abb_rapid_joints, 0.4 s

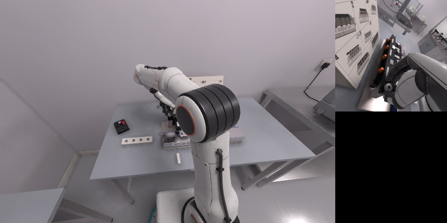R joints -22 17 90 -69 118 88, 554 75 958, -1 0 -100, -22 -97 0, 30, tips 21 41 176, 34 92 178, 9 92 178, -14 57 92, -31 56 81. Torso joints 383. Base. Head -6 42. Camera 25 149 1457, 74 -8 -67, -10 -99 0
MoveAbsJ [-22.4,16.9,89.8,-69.2,118.2,88.1], vmax, fine, tool0;
g_MoveTo 30.0;
Set_thumb [20.9,40.8,176.3];
Set_index [33.8,91.7,177.6];
Set_middle [9.3,92.4,177.7];
Set_ring [-13.8,57.4,91.7];
Set_little [-30.8,56.2,81.0];
Set_torso [383.4];
Set_base [0.0,0.0,0.0];
Set_head [-6.0,42.0];

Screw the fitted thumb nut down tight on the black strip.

MoveAbsJ [-23.3,-0.8,111.4,-62.1,78.4,71.0], vmax, fine, tool0;
g_MoveTo 30.4;
Set_thumb [21.1,40.8,176.3];
Set_index [33.1,91.9,177.6];
Set_middle [8.5,93.1,177.8];
Set_ring [-13.8,57.4,92.9];
Set_little [-30.8,56.2,83.0];
Set_base [-0.2,0.0,0.0];
